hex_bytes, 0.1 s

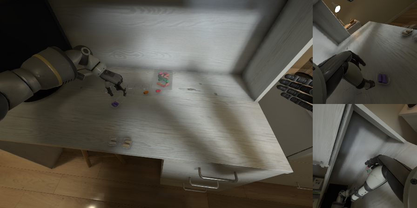R 297 180 199, -90 -11 42, 35 40 85, 81, tips 13 -10 103, 18 89 104, 3 90 105, -11 90 102, -24 88 86. L -175 429 409, 6 99 -16, -100 7 7, 32, tips 12 -9 105, 13 -69 105, 5 -37 62, -8 -34 55, -18 -33 50. Camera 1230, 0 77 63, 100 0 0

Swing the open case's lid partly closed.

8008008008008008000008008008008008008008008008008008008008008008007DA7F08007B980B9299A2800800800800800800800800800800800800800800800
